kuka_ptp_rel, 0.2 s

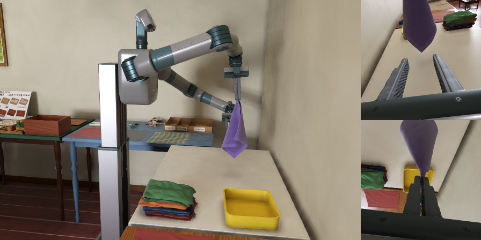R joints 111 12 -104 96 -79 99 -10, 590 -72 1237, 9 -37 -92, 100 1 9, 4. L joints 46 52 -66 78 145 -62 -102, 592 215 995, 0 -95 -31, -100 0 0, 51. Torso joints 870. Base. Camera 455 -1687 1472, -10 97 -22, 99 11 2

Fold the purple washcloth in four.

R: GRIP(6.3)
